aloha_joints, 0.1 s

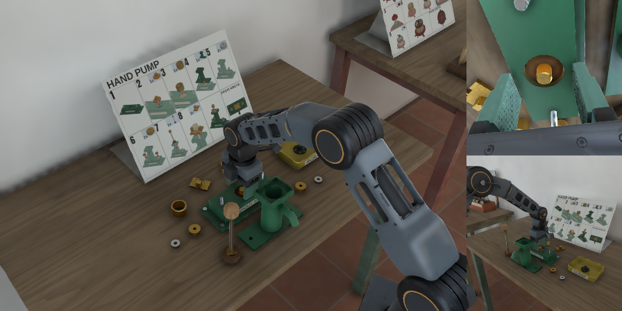R joints 23 48 80 0 51 88, 560 -215 64, 1 0 -100, -93 37 -1, 56. Torso joints 484. Camera 161 577 1009, 34 -64 -69, -88 -47 0
[0.408, 0.835, 1.402, 0.004, 0.897, 1.538, 0.60, 0.484]

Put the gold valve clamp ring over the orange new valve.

[0.361, 0.825, 1.339, 0.003, 0.970, 1.585, 0.62, 0.484]
